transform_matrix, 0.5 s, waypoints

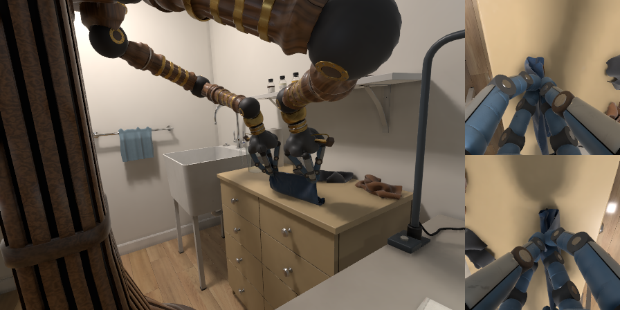R 626 -229 255, 36 -1 -93, -66 71 -25, 0, tips 0 -7 182, 14 2 181, 2 10 184, -12 1 182. L 615 -23 240, 36 0 -93, 66 70 26, 0, tips 0 7 182, 15 -1 180, 4 -11 182, -10 -2 183. Base. Camera 0 -781 494, 48 86 -18, 86 -50 -7
right matrix: -0.665 -0.657 0.356 0.626 -0.704 0.710 -0.005 -0.229 -0.250 -0.254 -0.934 0.255; gripper: 0.000; thumb: 0.000 -0.007 0.182; index: 0.014 0.002 0.181; middle: 0.002 0.010 0.184; ring: -0.012 0.001 0.182
left matrix: -0.658 0.662 0.359 0.615 0.710 0.705 0.001 -0.023 -0.252 0.255 -0.933 0.240; gripper: 0.000; thumb: 0.000 0.007 0.182; index: 0.015 -0.001 0.180; middle: 0.004 -0.011 0.182; ring: -0.010 -0.002 0.183
base: 0.000 0.000 0.000

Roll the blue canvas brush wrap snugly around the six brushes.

right matrix: -0.675 -0.666 0.318 0.636 -0.704 0.710 -0.006 -0.229 -0.221 -0.228 -0.948 0.262; thumb: 0.000 0.013 0.172; index: -0.011 0.000 0.167; middle: 0.000 -0.018 0.168; ring: 0.014 0.000 0.166
left matrix: -0.669 0.673 0.317 0.622 0.708 0.706 -0.004 -0.022 -0.226 0.222 -0.948 0.246; thumb: 0.000 -0.013 0.172; index: -0.008 0.001 0.167; middle: 0.000 0.014 0.166; ring: 0.017 0.000 0.168
